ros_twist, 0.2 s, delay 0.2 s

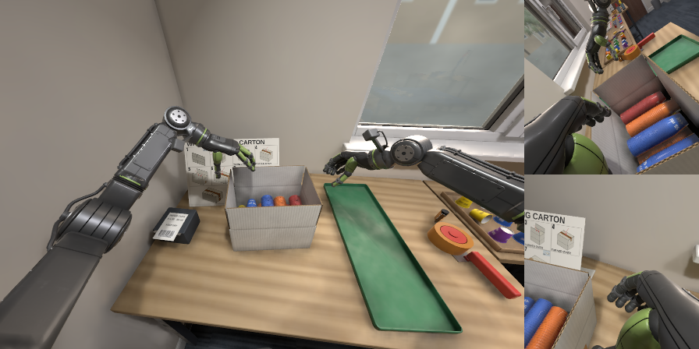R 554 -280 248, 1 55 -83, 100 -7 -3, 60, tips 15 9 124, 21 85 126, 4 85 125, -12 84 121, -27 87 109. L 578 42 270, -1 -21 -98, -2 98 -21, 96, tips 15 12 123, 21 -106 124, 4 -106 125, -12 -107 122, -27 -101 104. Base. Head -5 38. Camera 110 -9 617, 79 -6 -62, -8 -100 0

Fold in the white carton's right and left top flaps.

right_twist: {linear: {x: 0.011, y: 0.049, z: -0.116}, angular: {x: 0.02, y: 0.01, z: -0.01}}
right_gripper: {position: 0.061}
right_thumb: {thumb_x: 0.000, thumb_y: 0.000, thumb_z: 0.000}
right_index: {index_x: 0.000, index_y: 0.000, index_z: 0.000}
right_middle: {middle_x: 0.000, middle_y: 0.000, middle_z: 0.000}
right_ring: {ring_x: 0.000, ring_y: 0.000, ring_z: 0.000}
right_little: {little_x: 0.000, little_y: 0.000, little_z: 0.000}
left_twist: {linear: {x: -0.007, y: 0.006, z: -0.129}, angular: {x: -0.04, y: 0.10, z: -0.07}}
left_gripper: {position: 0.096}
left_thumb: {thumb_x: 0.000, thumb_y: 0.000, thumb_z: 0.000}
left_index: {index_x: 0.000, index_y: 0.000, index_z: 0.000}
left_middle: {middle_x: 0.000, middle_y: 0.000, middle_z: 0.000}
left_ring: {ring_x: 0.000, ring_y: 0.000, ring_z: 0.000}
left_little: {little_x: 0.000, little_y: 0.000, little_z: 0.000}
cmd_vel: {linear: {x: 0.000, y: 0.000}, angular: {z: 0.00}}
head: {pan: 0.00, tilt: 0.00}
